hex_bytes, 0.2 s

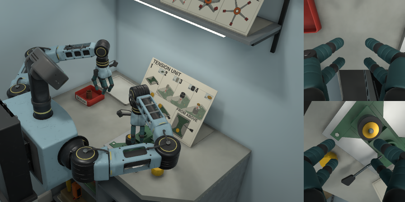R 0 1037 1205, 0 100 1, 1 -1 100, 58, tips 19 -37 131, 19 37 131, -19 37 131, -19 -37 131. L -181 996 1494, 0 100 0, 70 0 -71, 32, tips 19 24 131, 19 -24 131, -19 -24 131, -19 25 131. Base. Camera 1954, 3 58 82, 100 -6 0

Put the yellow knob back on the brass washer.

6746AB89D8137FB9137AD8008008008008008008008008008008008007FF8057FE800800800B7A800800800800800800800800800800800800800800800
